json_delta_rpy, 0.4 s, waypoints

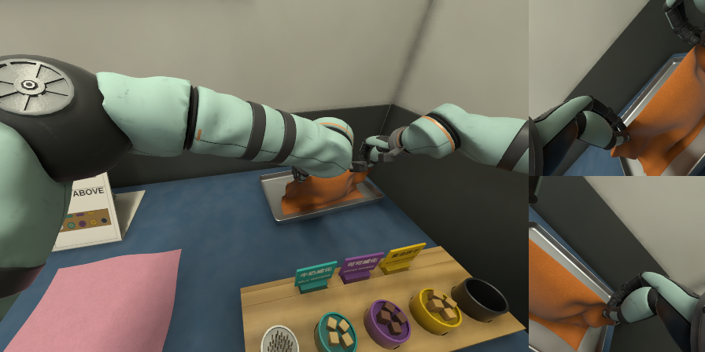R 713 -239 112, 19 4 -98, 96 21 20, 0, tips 16 30 105, 17 42 103, 4 41 101. L 654 -56 112, 19 4 -98, -96 -21 -19, 0, tips 15 -30 105, 18 -43 103, 4 -41 101. Base. Camera 266 4 410, 79 6 -61, 6 -100 -2

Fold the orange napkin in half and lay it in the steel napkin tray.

{"right": {"position": {"x": 36.9, "y": 11.9, "z": -38.7}, "rotation": {"roll": 0.0, "pitch": -0.2, "yaw": 0.0}, "thumb": {"thumb_x": 0.9, "thumb_y": 7.4, "thumb_z": -2.1}, "index": {"index_x": 0.0, "index_y": -1.5, "index_z": -0.4}, "middle": {"middle_x": 0.0, "middle_y": -0.4, "middle_z": 0.1}}, "left": {"position": {"x": 36.1, "y": 11.6, "z": -38.7}, "rotation": {"roll": 0.0, "pitch": -0.1, "yaw": -0.1}, "thumb": {"thumb_x": 1.1, "thumb_y": -7.0, "thumb_z": -2.1}, "index": {"index_x": -0.3, "index_y": 2.9, "index_z": -1.2}, "middle": {"middle_x": -0.5, "middle_y": 0.5, "middle_z": -0.4}}, "base": {"forward": 0.1, "left": -0.1, "turn_left": 0.0}}
